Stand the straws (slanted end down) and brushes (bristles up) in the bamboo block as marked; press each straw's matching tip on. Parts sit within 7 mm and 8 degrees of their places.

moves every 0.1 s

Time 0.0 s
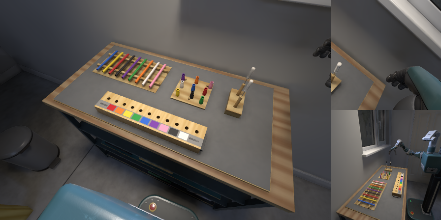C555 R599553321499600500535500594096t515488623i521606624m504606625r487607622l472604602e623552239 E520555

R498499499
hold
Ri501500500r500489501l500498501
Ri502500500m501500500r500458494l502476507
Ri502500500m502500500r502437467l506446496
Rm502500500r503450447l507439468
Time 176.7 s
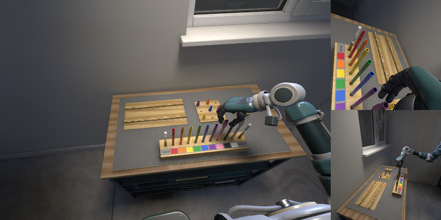C553 R564620333494600499415495552024t515528624i524566626m506566625r490541559l478541554e611597249 E490552

R498484500t500499500m501500500l500499503
R497478505r500500504l500500503
R496478512r500500502l500500502
R493492528501500499500r500500502
R490510541r500500502
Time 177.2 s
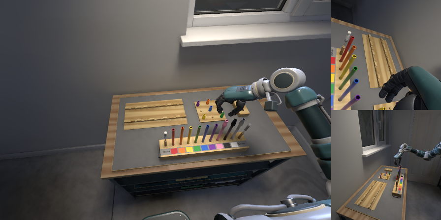C553 R562613342494600500415495552024t515527624i523566625m507566625r490540565l478540558e612592258 E490552

R488520548501500499500l501500501
R488524548501500499500
R488527545
R489529543502500499500l500499501
R489532542
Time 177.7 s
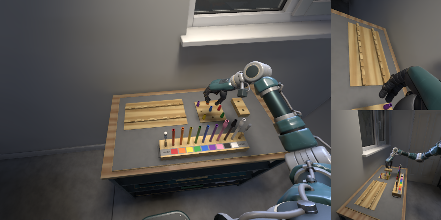C553 R556627367496600500414496552024t515527624i523566625m507566625r490540566l479539559e600597277 E490552

R489533542502500499500
R490535541
R490535539
R491533534501500499500
R492529528
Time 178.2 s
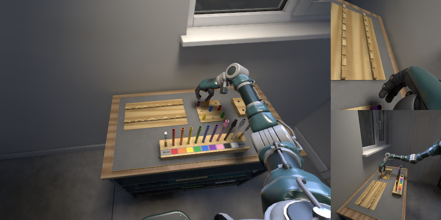C553 R551645387497600500414497551023t515527624i523566625m507566625r490540566l478539560e582598294 E490552

R493522520502500499500
R495515512
R498507505501500499500
R498502501
hold
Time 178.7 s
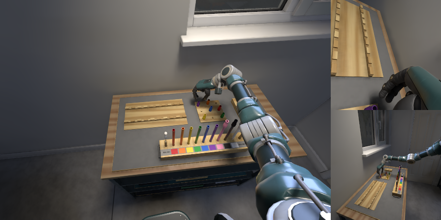C553 R550651393498600501414498551023t515527624i523566625m507566625r490540566l478539560e574596301 E490552

R499500498
hold
R500505498
R500511498
R499515498
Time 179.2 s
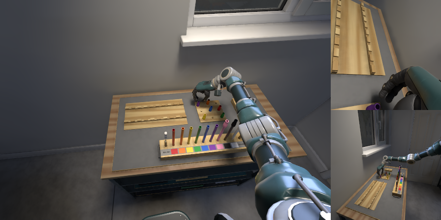C553 R550655393498600501414498551023t515527624i523566625m507566625r490540566l478539560e573596301 E490552

R498515498
R498513498
R499510498
hold
R499501498
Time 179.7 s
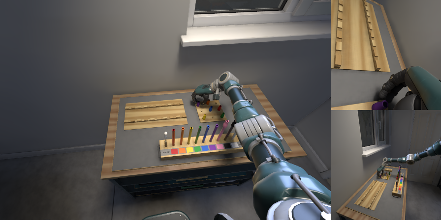C553 R550661393498600501414498551023t515527624i523566625m507566625r490540566l478539560e570596302 E490552

R499499498
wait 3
R499498498
hold
R499498498
hold
hold
Rt500503500i500499500m500498500
Rt500505500i500497500m500495500
Rt500505500
Rt500505500i500497500m500495500
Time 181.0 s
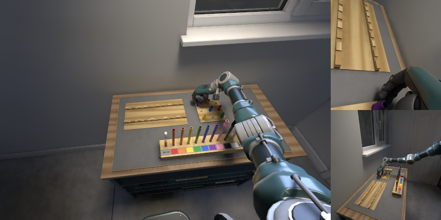C553 R550660393498600501414498551016t515532624i523563625m507562625r490540566l478539560e570597302 E490552

Rt500505500i500496500m500495500
Rt500504500m500495500
Rt500505500i500496500m500495500
Rt500500499i500496500m500499500
hold
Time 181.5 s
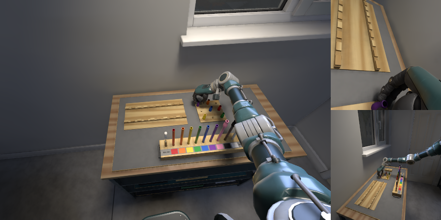C553 R550660393498600501414498551007t515536625i524559625m507557626r490540566l478539560e570597302 E490552

Rt500504499i500500499m500498499
Rt501510498i500499499m499495498r500500498l501500498
Rt501512497i499498499r500500497
Rt501509497i499496499l501501497
Rr500500497
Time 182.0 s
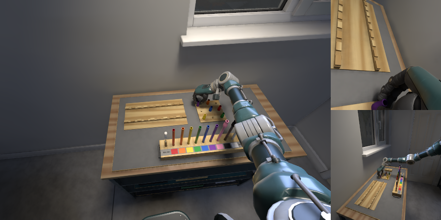C553 R550660393498600501414498551004t516539624i524560625m506555625r490540564l479539557e570597302 E490552

Rt500507498i499494498r500500497l501500497
Rr500500497l500500498
hold
R499497498i499496499r500501497l500500498
R499488497
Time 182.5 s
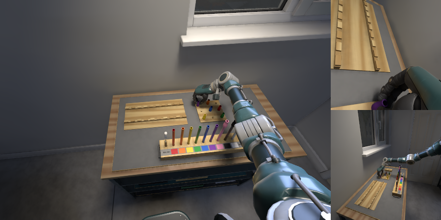C553 R550660393498600501414498551004t515538624i524559625m506555625r490540560l479540554e571597302 E490552

R500478495r500501497l500501498
R501467487
R501461477
R502461467i499494498r500501499l500501499
R502463461500500501500t500509497m500496498
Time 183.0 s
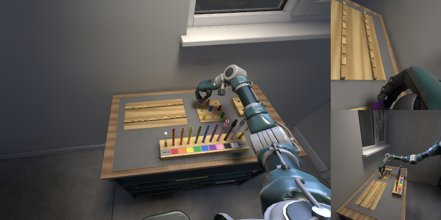C553 R551643384498600502414497551004t515538624i523559625m506555625r490541557l478541552e583600292 E490552

R502465459t500510497i499493498m500495498r500501499l500501499
R502466458499500501500t501511497r500501499
R502468457
R502469456499500501500t501511496
R502471455
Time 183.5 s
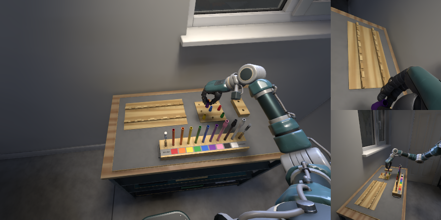C553 R553626362497600502414496552004t515538624i524559625m506555625r490543556l478542551e599599275 E490552

R503473454499500501500
R503475453499500501500
R503477454
R502481458499500501500
R502487463
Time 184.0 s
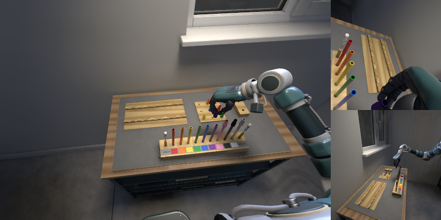C553 R555613338496600502415495552003t515538624i524559625m506555625r490543556l478542551e612592258 E490552

R501496474e504503478
R501504484e500507484
R500505493
R500501497
hold
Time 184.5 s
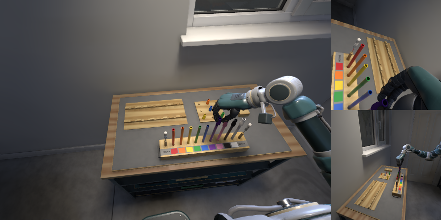C553 R556613331495600501415495552003t515538624i524559625m506555625r490543556l478542551e613593251 E490552

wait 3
R499500500
R498501500t501510497i498492497
hold
hold
Rt501509497i499494498m500496498
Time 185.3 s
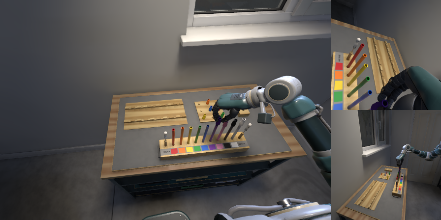C553 R556613331495600501415495552004t515538624i523558625m506555625r490543556l478542551e613593251 E490552

Rt500507498i499495498m500497499
R500500498502500501500
R500502497505500503500
R501504495509500504500
R502506494512500505500
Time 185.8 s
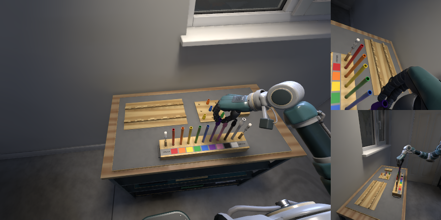C553 R556614330492599508415489552004t515537624i523558625m506555625r490543556l478542551e612597246 E490552

R503506494512500505500
R502505495509500504500
R501504497506500503500
R499504500
R498504501
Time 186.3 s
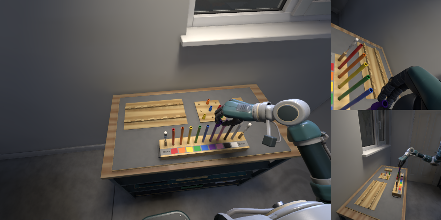C553 R558617330486596523417476550004t515537625i523558625m506555625r490543556l478542551e607604236 E490552

R498502502499500499500
R497500503496500498500
R496499504492500496500
R496499504490500495500
R497500504490500494500
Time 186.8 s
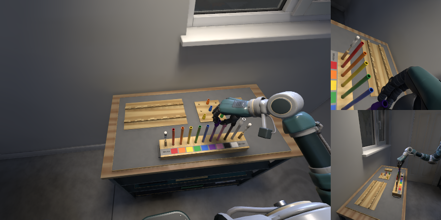C553 R556618331490599513415485551004t515537624i523558625m506555625r490543556l478542551e610600243 E490552

R497501503491500495500
R498501502493500497500
R498500500496500498500
R499500499
hold
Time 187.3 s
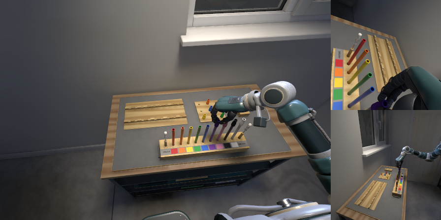C553 R556618332496600502415495552004t515537624i523558625m506555625r490543556l478542551e612595250 E490552

R499500499500500500500
hold
R499499499
R499500499500500499500
R499502498501500498500
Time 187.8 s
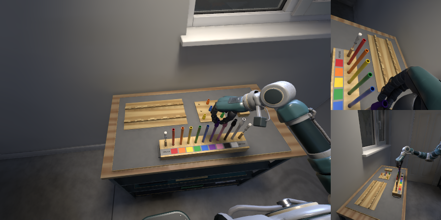C553 R556619332496600502415496552004t515537624i523558625m506555625r490543556l478542551e612595251 E490552

R498505498501500498500
R498508498501500498500
R499507498
hold
Rt501510497m500497498
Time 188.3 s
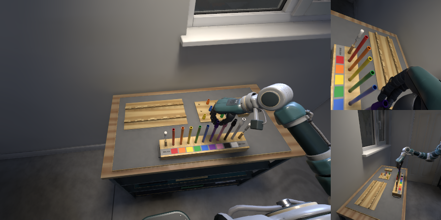C553 R556621332499600503415497552004t515538624i523558625m506555625r490543556l478542551e612595250 E490552

Rt501511496i499494498m500496497
hold
Rt501505498i499497499m500498499
Rt500499500i499500500m500500501
Ri500501500m500501501
Rt500498500i500502500m500502500
R499500499t500498500i500502500m500503500
Rt500497500i500503500m500503500
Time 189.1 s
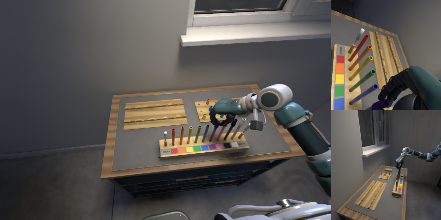C553 R556621332499600503415497552009t514535624i523560625m506557625r490543556l478542551e612596250 E490552

R498498499t500492500i500508500m500509500r500500503l501498502
R497496500i501506500m500508500r500499504l500499503
R497493500t501495500i501503500r500497504l501498506
R498488500t501499500i500499500r500498505
R499482500r500500504l500500502
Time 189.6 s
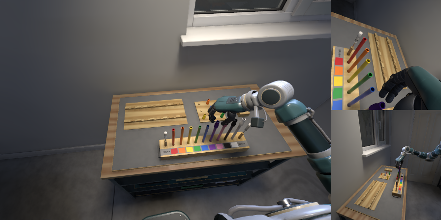C553 R555618332499600503415497552023t515528624i524566625m506566625r490540562l479539557e612594251 E490552

R500476502r500500504l500500502
R502482513
R506499530r500500502
R509515541l500500501
R510522543
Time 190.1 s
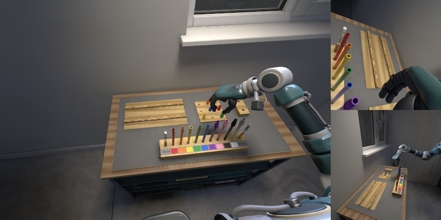C553 R558616346498600502414497552023t515528624i523565625m506566625r490540566l478539559e611592261 E490552

R510526541
R509529539
R509531538500500500500l501500501
R509533537
R508534536501500500500
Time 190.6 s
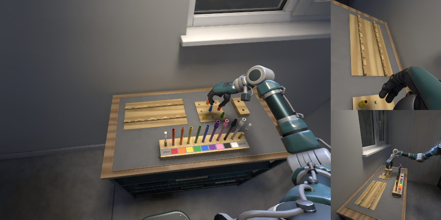C553 R563631365498600501414498551023t515528624i523565625m506566625r490541566l479539560e601597276 E490552

R508535534
R507534531
R506531526
R505524520
R503517514
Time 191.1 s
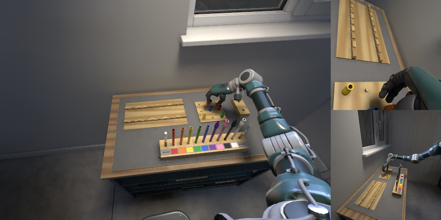C553 R567649382498600502414498551023t515528624i523565625m506566625r490541566l479539560e588598289 E490552

R501510507
hold
R500500499500500500500
hold
hold
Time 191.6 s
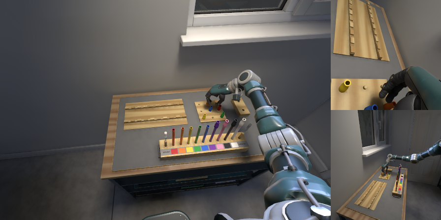C553 R567651384498600502414498551023t515528624i523565625m506566625r490541566l479539560e586598292 E490552

hold
R498505498
R498511498
R499515498
R500515499
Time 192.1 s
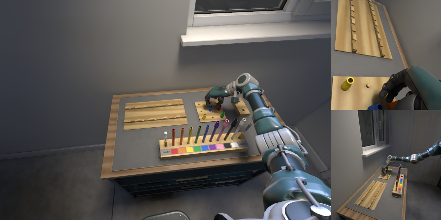C553 R567656383498600501414498551023t515528624i523565625m506566625r490541566l479539560e584599292 E490552

R499513498
R499509498
R499505498
hold
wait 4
R500498498
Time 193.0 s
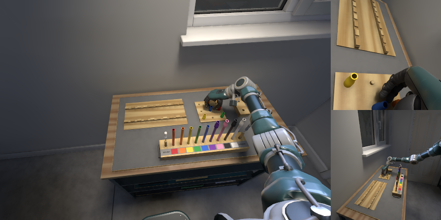C553 R567660383498600502414498551023t515528624i523565625m506566625r490541566l479539560e583600292 E490552

hold
hold
hold
Rt500505500i500497500m500495500
hold
Rm500495500
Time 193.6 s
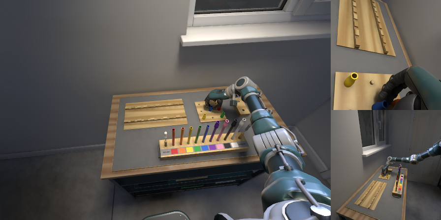C553 R567660383498600502414498551015t515532624i523563625m506562625r490541566l479539560e583599292 E490552

Rt500504500i500497500m500495500
Rt500504500m500495500
Rt500504500i500497501m500495500
Rt500504500i500497501m500495500
Rt500504500i500496500m500495500
